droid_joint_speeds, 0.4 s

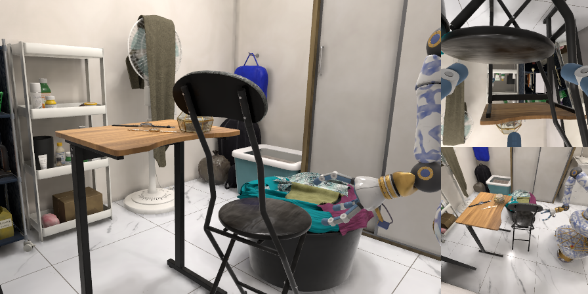R joints 44 62 17 140 -31 -69 -87, 493 -57 540, 87 15 -47, 8 89 44, 111, tips 0 -63 146, 55 32 147, -55 31 146. Torso joints 274. Base. Camera 138 773 875, 66 -72 -21, -73 -68 2

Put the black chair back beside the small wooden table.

[0.00, -0.01, 0.00, 0.01, 0.00, 0.00, 0.00, 0.22, 0.000, 0.000, 0.000, 0.000, 0.000, 0.000, 0.000, 0.000, 0.000, 0.000, 0.000, 0.000, 0.000]
